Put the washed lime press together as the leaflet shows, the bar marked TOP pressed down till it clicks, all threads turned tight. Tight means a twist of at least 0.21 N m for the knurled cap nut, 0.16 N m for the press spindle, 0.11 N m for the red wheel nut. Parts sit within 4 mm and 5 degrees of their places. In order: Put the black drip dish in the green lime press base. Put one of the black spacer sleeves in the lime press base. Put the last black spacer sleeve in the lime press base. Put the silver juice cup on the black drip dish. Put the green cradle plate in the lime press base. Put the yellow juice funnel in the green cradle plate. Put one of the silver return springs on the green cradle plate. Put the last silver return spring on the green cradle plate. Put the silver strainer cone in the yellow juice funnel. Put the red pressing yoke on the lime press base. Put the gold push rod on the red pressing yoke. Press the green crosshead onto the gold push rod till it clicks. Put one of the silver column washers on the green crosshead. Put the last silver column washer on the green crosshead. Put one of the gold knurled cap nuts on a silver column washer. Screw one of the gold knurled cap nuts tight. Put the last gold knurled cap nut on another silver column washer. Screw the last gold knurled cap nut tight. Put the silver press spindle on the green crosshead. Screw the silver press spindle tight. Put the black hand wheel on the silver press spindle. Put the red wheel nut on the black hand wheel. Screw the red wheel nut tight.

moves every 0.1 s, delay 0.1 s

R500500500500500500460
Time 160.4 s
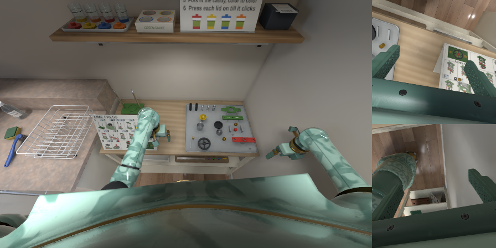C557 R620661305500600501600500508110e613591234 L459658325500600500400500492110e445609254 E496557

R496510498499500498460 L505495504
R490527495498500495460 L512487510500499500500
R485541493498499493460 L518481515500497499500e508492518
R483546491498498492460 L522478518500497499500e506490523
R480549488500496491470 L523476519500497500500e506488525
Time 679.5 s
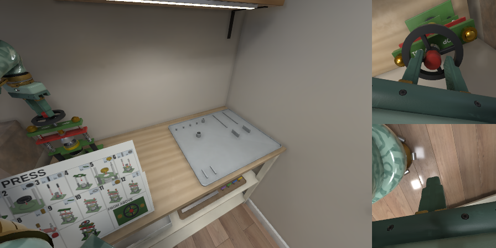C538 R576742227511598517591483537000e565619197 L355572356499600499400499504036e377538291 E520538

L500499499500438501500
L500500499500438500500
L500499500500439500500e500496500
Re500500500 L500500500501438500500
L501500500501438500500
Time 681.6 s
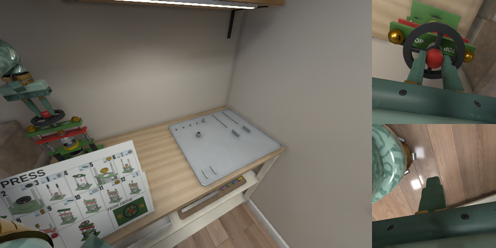C538 R576742227511598517591483537000e565619196 L355571356500600500409499458027e377538290 E520538

L499500498499556500500
L498500498499556500500
L498500498499556500500
L498500498499556500500
L497500498499556500500
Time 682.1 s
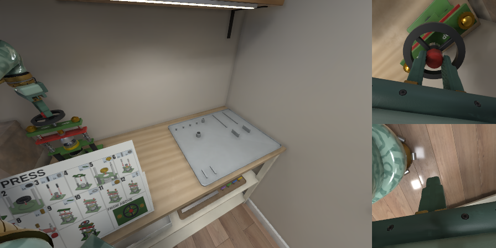C538 R576742227511598517591483537000e565619197 L355571356499600501417499555027e376539291 E520538

L497500498499556500500
L497500498499556500500e498499499
L497500499500556500500
L497500499500554500500
L496500499500546500500
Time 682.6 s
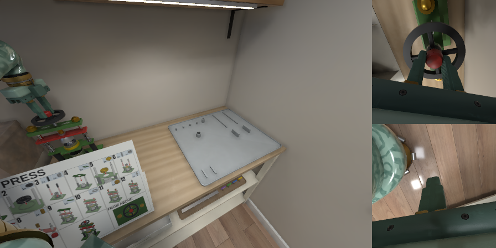C538 R576742228511598517591483537000e565619197 L355571356500600501503499600027e376539290 E520538

L496500500500539500500
L497500500500535501500
L497500500500534501500
L497500500500534501500
L497500500500534501500
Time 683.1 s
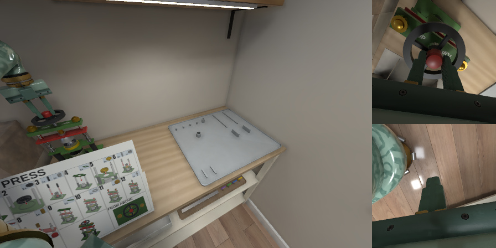C538 R576742228511598517591483537000e565619197 L355571356501600501569499572027e376540291 E520538

L497500501500535500500
L497500501500534500500
L498500501500534501500
L498500500500534501500
L498500501500534500500
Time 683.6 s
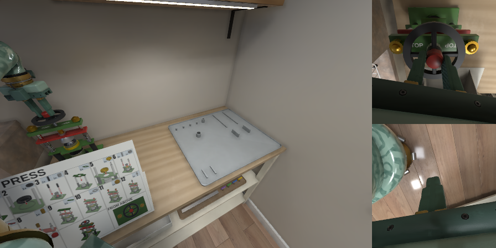C538 R576742228511598517591483537000e565619197 L355572356501600500598499518027e377540291 E520538

L498500501500534500500
L499500501500534500500
L499500501500532500500e500498500
L499500501500521500500
hold
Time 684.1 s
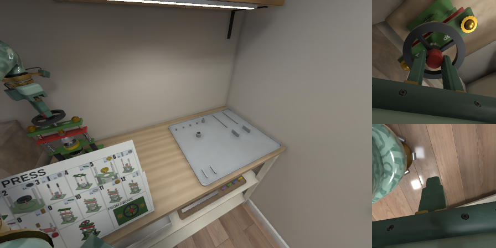C538 R576742228511598517591483537000e565619197 L355572356501600500591499459027e377541292 E520538

hold
hold
L500500500500500500500
hold
hold
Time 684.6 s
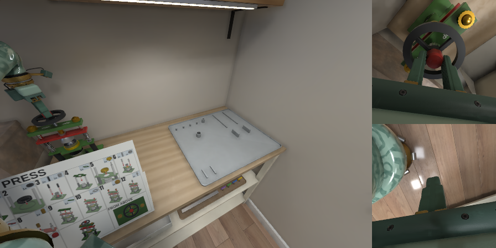C538 R576742228511598517591483537000e565619197 L355572356501600500587499452027e377541291 E520538

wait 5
L500500500500500500510
hold
hold
hold
L500499499500495500500
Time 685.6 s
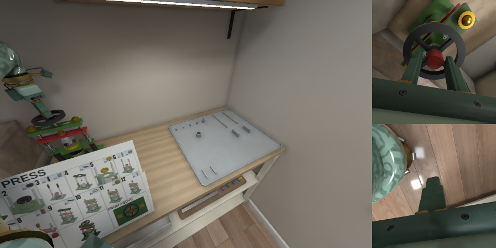C538 R576742227511598517591483537000e565619197 L355572356501600500588499452037e377541291 E520538

L500499500500476500500
L499499501500457500500
L500500501501448500500
L500500500501446501500
L500499499500446501500
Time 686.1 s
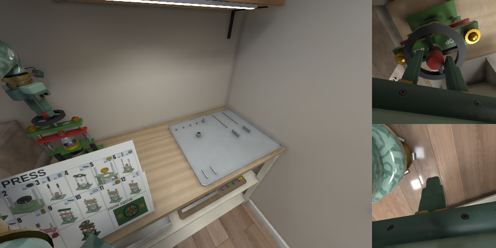C538 R576742227511598517591483537000e565619197 L355572356501600500600499501037e377540291 E520538

L500499500500451500483
L500500500500470500500
L499500499500489500500
L499500499
hold
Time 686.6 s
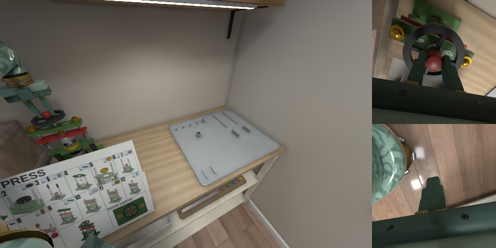C538 R576742227511598517591483537000e565619197 L355572356501600501578499562027e376540290 E520538

hold
L499500499500511500504
L499500499500521500500
L499500499500526500500
L499500499500527500500
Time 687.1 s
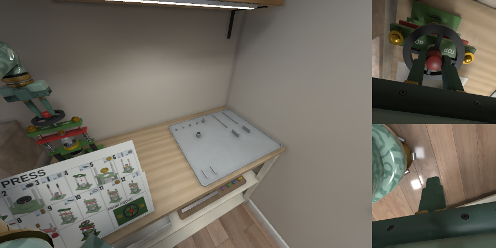C538 R576742227511598517591483537000e565619197 L355572356501600501588499547027e377540291 E520538

L499500499500527500500
L498500499500525500500
L498500499500517500500
hold
hold
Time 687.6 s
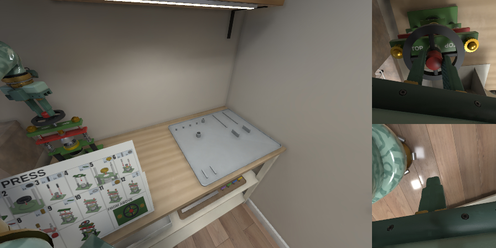C538 R576742227511598517591483537000e565619197 L355572356501600501599499513027e377540291 E520538

hold
hold
L500500499500500500500
hold
hold
hold
L500499499
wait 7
L500499499500500500515
hold
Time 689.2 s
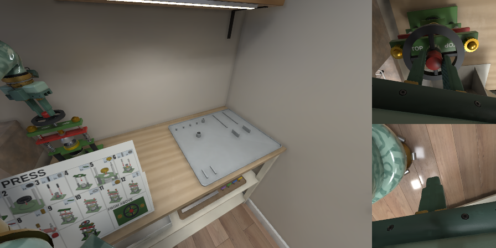C538 R576742227511598517591483537000e565619197 L355572356501600501599499513027e377540291 E520538

hold
hold
hold
L500494500500502500500
L499487499
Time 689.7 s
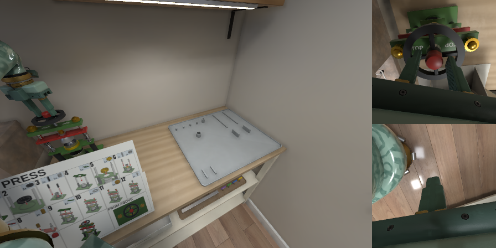C538 R576742227511598517591483537000e565619197 L355572356501600501599499513042e377540291 E520538

L499479496
L500474491499500501540
L504481477499500501540
L508493461500500501540
L513502451499500500538
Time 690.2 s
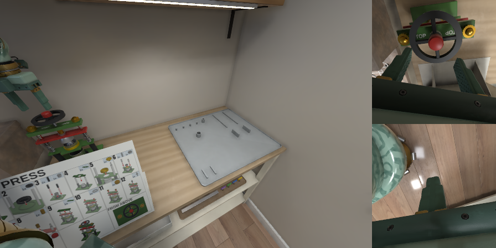C538 R576742227511598517591483537000e565619197 L356562349500600501599500512082e376538289 E520538

L519503452
L530499464e488491461
Re500500500 L538494477e494486475
L537492494e500486495
L529493507e503491508
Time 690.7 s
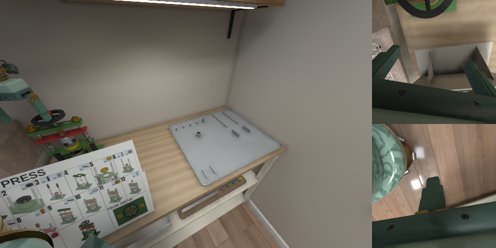C538 R576742228511598517591483537000e565619197 L370561332499600501599501512110e366535266 E520538

L518497509e504494513
hold
hold
hold
hold
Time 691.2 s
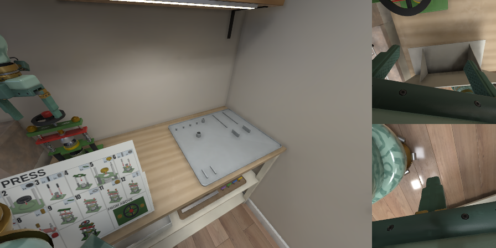C538 R576742228511598517591483537000e565619197 L376559334500600500599500512110e367532269 E520538

hold
hold
hold
hold
hold
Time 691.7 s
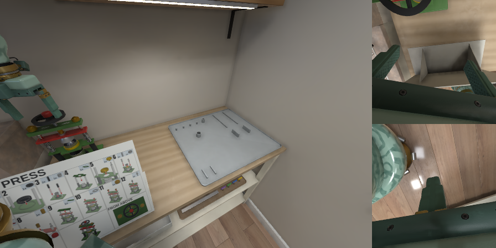C538 R576742228511598517591483537000e565619197 L376559334500600500599500512110e367532269 E520538

hold
hold
hold
hold
hold
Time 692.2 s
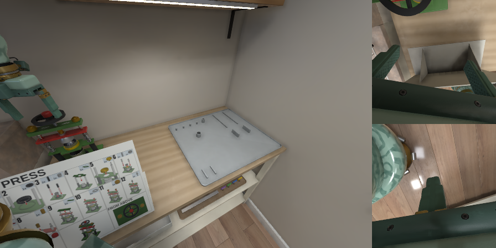C538 R576742227511598517591483537000e565619197 L376559334500600500599500512110e367532269 E520538

done
